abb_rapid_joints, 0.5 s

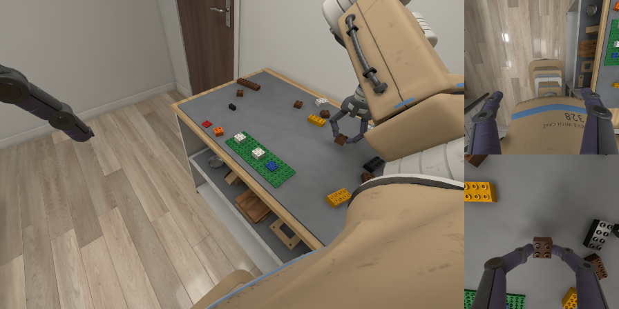R joints 116 28 105 92 62 20 -39, 234 -638 71, -1 0 -100, -99 -12 1, 24, tips 0 -19 145, 0 22 146. L joints 170 -6 -120 83 -60 81 -90, 279 51 399, 0 0 -100, 0 -100 0, 126, tips 0 75 146, 0 -74 147. Torso joints 444. Base. Head -38 48. Camera 87 -52 512, 53 -41 -74, -62 -79 0
T_ROB_R: MoveAbsJ [116.3,27.9,105.1,91.7,62.0,20.4,-38.5], vmax, fine, tool0;
T_ROB_R: g_MoveTo 24.4;
T_ROB_R: Set_thumb [0.0,-19.4,144.6];
T_ROB_R: Set_index [0.0,21.6,145.6];
T_ROB_L: MoveAbsJ [169.5,-6.0,-119.9,83.1,-60.5,80.8,-90.2], vmax, fine, tool0;
T_ROB_L: g_MoveTo 126.1;
T_ROB_L: Set_thumb [0.0,74.6,146.0];
T_ROB_L: Set_index [0.0,-74.1,146.5];
Set_torso [444.3];
Set_base [0.0,0.0,0.0];
Set_head [-38.0,47.9];

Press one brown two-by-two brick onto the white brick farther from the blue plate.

T_ROB_R: MoveAbsJ [116.2,8.4,115.0,97.3,58.4,20.0,-20.1], vmax, fine, tool0;
T_ROB_R: g_MoveTo 9.8;
T_ROB_R: Set_thumb [0.0,11.6,127.9];
T_ROB_R: Set_index [0.0,-24.3,117.4];
T_ROB_L: MoveAbsJ [169.5,-6.0,-119.7,83.1,-60.5,80.7,-90.1], vmax, fine, tool0;
Set_base [-0.2,-0.2,0.0];
